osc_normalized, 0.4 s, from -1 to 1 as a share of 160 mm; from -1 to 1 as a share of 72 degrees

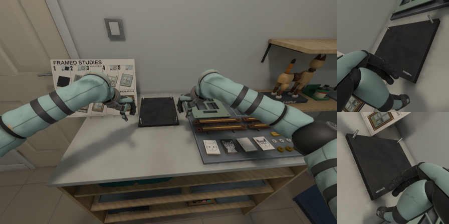R 624 -128 116, -1 0 -100, 89 46 -1, 30, tips 13 18 104, 18 61 105, 3 61 105. L 621 108 119, -1 0 -100, -88 47 1, 30, tips 13 -18 104, 18 -60 105, 4 -61 105. Base. Head -6 27. Camera 188 -9 471, 78 -9 -62, -10 -100 2

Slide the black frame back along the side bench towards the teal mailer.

[0.269, 0.104, -0.219, -0.001, 0.003, -0.021, 0.25, 0.000, 0.000, 0.000, 0.000, 0.000, 0.000, 0.000, 0.000, 0.000, 0.287, -0.201, -0.226, 0.001, -0.002, 0.028, 0.24, 0.000, 0.000, 0.000, 0.000, 0.000, 0.000, 0.000, 0.000, 0.000, 0.000, 0.000, 0.000, 0.000, 0.000]
